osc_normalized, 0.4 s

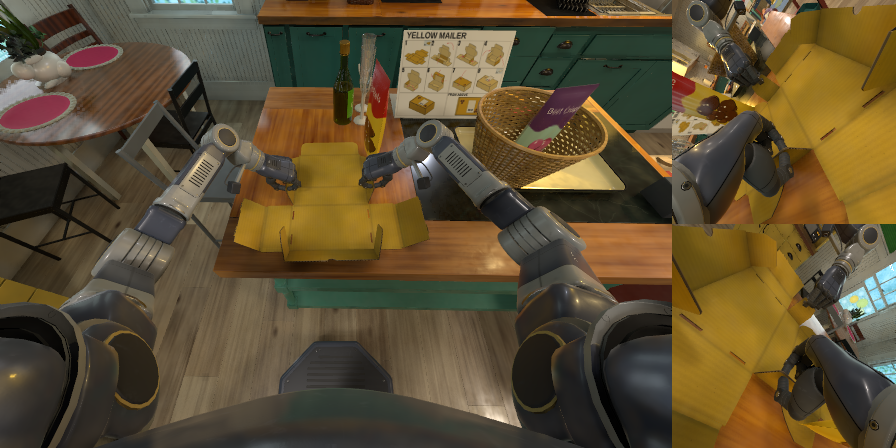R 607 -110 59, 21 6 -98, -4 100 5, 0, tips 18 37 106, 19 51 108, 7 44 63, -10 42 56, -22 42 51. L 598 147 58, 20 -5 -98, -1 100 -6, 0, tips 18 -37 106, 19 -51 107, 7 -45 63, -10 -42 56, -22 -41 51. Base. Head 0 57. Camera 106 4 626, 54 0 -84, 0 -100 0

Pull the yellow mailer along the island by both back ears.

[0.000, 0.001, 0.000, -0.004, -0.001, 0.000, 1.00, 0.000, 0.000, 0.000, 0.000, 0.000, 0.000, 0.000, 0.008, -0.007, 0.002, 0.010, -0.005, 0.000, 0.000, 0.000, 0.000, 0.001, 0.000, -0.004, -0.001, 0.000, 1.00, 0.000, 0.000, 0.000, 0.000, 0.000, 0.000, 0.000, 0.000, 0.000, 0.000, 0.000, 0.000, 0.000, 0.000, 0.000, -0.017, 0.306, 0.078, 0.000, 0.000]
